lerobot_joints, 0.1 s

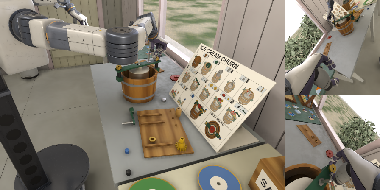R joints 83 71 -84 105 69 -58 32, 577 -347 969, 0 0 -100, 99 13 0, 21, tips 5 30 123, 23 61 124, 8 71 125, -10 42 56, -22 42 51. L joints 101 70 -98 112 110 -57 -25, 488 240 1012, 0 0 -100, -45 89 0, 35, tips 15 -22 125, 24 -72 126, 6 -71 125, -10 -40 66, -21 -39 60. Torso joints 673. Base. Camera -160 -980 1341, 60 60 -53, 70 -71 0
{"right_j1.pos": 83.3, "right_j2.pos": 70.8, "right_j3.pos": -83.6, "right_j4.pos": 105.2, "right_j5.pos": 69.2, "right_j6.pos": -58.2, "right_j7.pos": 32.3, "right_grip.pos": 22, "right_thumb_x.pos": 5.3, "right_thumb_y.pos": 29.9, "right_thumb_z.pos": 122.7, "right_index_x.pos": 23.3, "right_index_y.pos": 61.1, "right_index_z.pos": 124.0, "right_middle_x.pos": 8.4, "right_middle_y.pos": 70.5, "right_middle_z.pos": 125.2, "right_ring_x.pos": -9.5, "right_ring_y.pos": 41.8, "right_ring_z.pos": 56.0, "right_little_x.pos": -21.7, "right_little_y.pos": 41.9, "right_little_z.pos": 51.0, "left_j1.pos": 101.4, "left_j2.pos": 70.0, "left_j3.pos": -97.6, "left_j4.pos": 112.1, "left_j5.pos": 109.9, "left_j6.pos": -57.2, "left_j7.pos": -25.4, "left_grip.pos": 36, "left_thumb_x.pos": 15.0, "left_thumb_y.pos": -21.9, "left_thumb_z.pos": 124.8, "left_index_x.pos": 24.0, "left_index_y.pos": -71.8, "left_index_z.pos": 125.7, "left_middle_x.pos": 6.5, "left_middle_y.pos": -71.4, "left_middle_z.pos": 125.3, "left_ring_x.pos": -9.8, "left_ring_y.pos": -40.2, "left_ring_z.pos": 66.3, "left_little_x.pos": -21.4, "left_little_y.pos": -39.1, "left_little_z.pos": 59.7, "t1.pos": 672.6, "forward.pos": 0.0, "left.pos": 0.0, "turn_left.pos": 0.0}

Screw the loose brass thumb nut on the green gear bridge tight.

{"right_j1.pos": 83.4, "right_j2.pos": 70.7, "right_j3.pos": -83.6, "right_j4.pos": 105.0, "right_j5.pos": 69.1, "right_j6.pos": -58.4, "right_j7.pos": 32.4, "right_grip.pos": 45, "right_thumb_x.pos": 12.3, "right_thumb_y.pos": 16.9, "right_thumb_z.pos": 123.7, "right_index_x.pos": 23.3, "right_index_y.pos": 76.1, "right_index_z.pos": 125.0, "right_middle_x.pos": 7.4, "right_middle_y.pos": 79.5, "right_middle_z.pos": 125.2, "right_ring_x.pos": -9.5, "right_ring_y.pos": 38.8, "right_ring_z.pos": 59.0, "right_little_x.pos": -20.7, "right_little_y.pos": 39.9, "right_little_z.pos": 54.0, "left_j1.pos": 101.4, "left_j2.pos": 70.1, "left_j3.pos": -97.6, "left_j4.pos": 112.1, "left_j5.pos": 109.9, "left_j6.pos": -57.2, "left_j7.pos": -25.4, "left_grip.pos": 36, "left_thumb_x.pos": 15.1, "left_thumb_y.pos": -21.9, "left_thumb_z.pos": 124.8, "left_index_x.pos": 24.0, "left_index_y.pos": -71.4, "left_index_z.pos": 125.7, "left_middle_x.pos": 6.4, "left_middle_y.pos": -71.5, "left_middle_z.pos": 125.2, "left_ring_x.pos": -9.8, "left_ring_y.pos": -40.2, "left_ring_z.pos": 66.4, "left_little_x.pos": -21.4, "left_little_y.pos": -38.7, "left_little_z.pos": 59.7, "t1.pos": 672.6, "forward.pos": 0.0, "left.pos": 0.0, "turn_left.pos": 0.0}
